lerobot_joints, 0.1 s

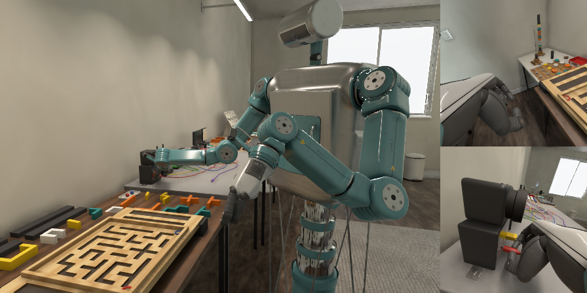R joints 29 16 28 62 -52 -81 125, 397 -656 32, 23 -51 -83, -80 -59 14, 0, tips 18 36 106, 19 56 108, 6 45 63. L joints 30 20 -20 116 0 -98 77, 539 239 190, 32 -27 -91, -65 -76 0, 10, tips 17 -29 106, 17 -65 108, 7 -44 74. Torso joints 351. Base. Camera 810 702 436, -48 -86 -18, -87 49 0
{"right_j1.pos": 29.0, "right_j2.pos": 16.4, "right_j3.pos": 27.8, "right_j4.pos": 61.6, "right_j5.pos": -51.7, "right_j6.pos": -81.5, "right_j7.pos": 125.4, "right_grip.pos": 0, "right_thumb_x.pos": 17.5, "right_thumb_y.pos": 35.6, "right_thumb_z.pos": 106.1, "right_index_x.pos": 18.5, "right_index_y.pos": 56.0, "right_index_z.pos": 108.0, "right_middle_x.pos": 6.3, "right_middle_y.pos": 45.2, "right_middle_z.pos": 62.7, "left_j1.pos": 30.3, "left_j2.pos": 20.3, "left_j3.pos": -19.6, "left_j4.pos": 115.8, "left_j5.pos": -0.2, "left_j6.pos": -98.4, "left_j7.pos": 77.5, "left_grip.pos": 10, "left_thumb_x.pos": 17.2, "left_thumb_y.pos": -29.4, "left_thumb_z.pos": 106.4, "left_index_x.pos": 17.5, "left_index_y.pos": -64.7, "left_index_z.pos": 108.1, "left_middle_x.pos": 6.6, "left_middle_y.pos": -43.5, "left_middle_z.pos": 74.3, "t1.pos": 351.1, "forward.pos": 0.0, "left.pos": 0.0, "turn_left.pos": 0.0}

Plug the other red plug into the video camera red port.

{"right_j1.pos": 30.3, "right_j2.pos": 17.2, "right_j3.pos": 27.7, "right_j4.pos": 59.8, "right_j5.pos": -52.0, "right_j6.pos": -81.1, "right_j7.pos": 126.0, "right_grip.pos": 0, "right_thumb_x.pos": 23.1, "right_thumb_y.pos": 62.6, "right_thumb_z.pos": 86.5, "right_index_x.pos": 24.7, "right_index_y.pos": 32.4, "right_index_z.pos": 89.3, "right_middle_x.pos": 6.3, "right_middle_y.pos": 45.2, "right_middle_z.pos": 62.8, "left_j1.pos": 30.3, "left_j2.pos": 20.3, "left_j3.pos": -19.6, "left_j4.pos": 115.7, "left_j5.pos": -0.3, "left_j6.pos": -98.4, "left_j7.pos": 77.5, "left_grip.pos": 10, "left_thumb_x.pos": 17.1, "left_thumb_y.pos": -30.0, "left_thumb_z.pos": 106.0, "left_index_x.pos": 17.4, "left_index_y.pos": -64.4, "left_index_z.pos": 108.0, "left_middle_x.pos": 6.6, "left_middle_y.pos": -43.6, "left_middle_z.pos": 74.4, "t1.pos": 351.2, "forward.pos": -0.1, "left.pos": 0.0, "turn_left.pos": 0.0}
